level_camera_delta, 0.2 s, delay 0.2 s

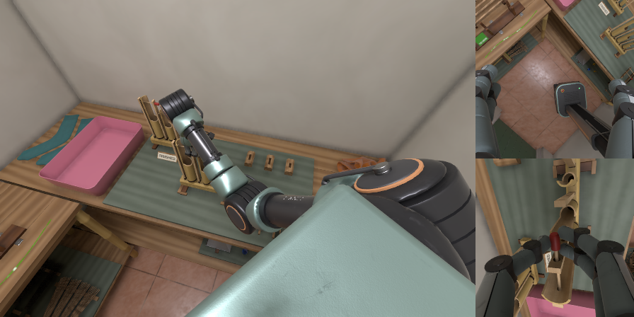R -140 580 504, 8 97 22, -27 23 -93, 7, tips 0 -12 146, 12 12 147, -12 12 147. L -518 157 -55, -9 90 43, 87 -14 47, 126, tips 0 75 145, 12 -74 147, -12 -74 147. Base. Head -38 52. Camera 877, 0 78 62, 100 0 0

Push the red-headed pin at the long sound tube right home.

R497500501500500500493t500503499i500497499m500498499 L500500500500500500500 B500500500
